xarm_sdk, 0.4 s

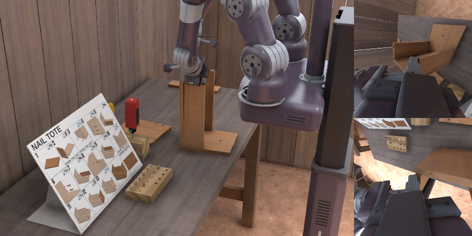R 382 -90 1051, -11 49 -86, 22 -83 -51, 0. L 333 -98 1050, 0 -78 -63, 1 63 -78, 0. Base. Camera -186 1461 1663, 33 -84 -42, -93 -37 0
right.set_servo_cartesian([381.8, -90.1, 1050.9, -149.5, -0.7, 14.1])
right.set_gripper_position(0)
left.set_servo_cartesian([333.1, -98.1, 1050.4, -128.9, 0.5, 179.7])
left.set_gripper_position(0)
base.move(0.0, 0.0, 0.0)

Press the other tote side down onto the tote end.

right.set_servo_cartesian([382.7, -90.5, 1037.4, -150.2, 0.1, 14.1])
left.set_servo_cartesian([334.5, -99.8, 1037.2, -130.9, -0.1, 179.6])
base.move(-0.3, -0.1, 0.0)
